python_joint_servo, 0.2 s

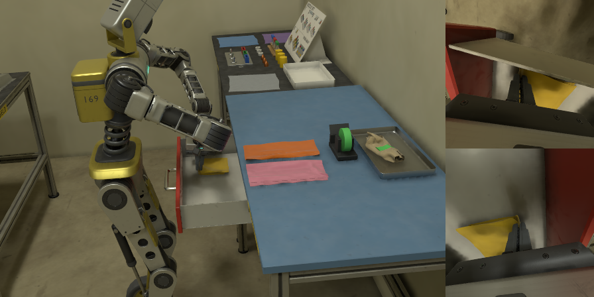R joints 60 4 -105 96 64 -66 9, 252 93 791, -13 19 -97, -99 2 14, 2. L joints 58 55 -103 121 61 -65 -18, 254 180 789, -14 -10 -99, 99 -2 -13, 4. Torso joints 463. Base. Camera 239 -1640 1713, 6 90 -44, 99 -9 -6
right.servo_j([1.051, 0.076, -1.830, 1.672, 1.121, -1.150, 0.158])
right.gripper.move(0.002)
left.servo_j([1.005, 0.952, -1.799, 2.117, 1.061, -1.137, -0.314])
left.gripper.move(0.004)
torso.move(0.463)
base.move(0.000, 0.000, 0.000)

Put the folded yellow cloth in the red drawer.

right.servo_j([1.049, 0.075, -1.831, 1.670, 1.120, -1.149, 0.157])
right.gripper.move(0.012)
left.servo_j([1.006, 0.952, -1.799, 2.119, 1.061, -1.138, -0.313])
left.gripper.move(0.014)
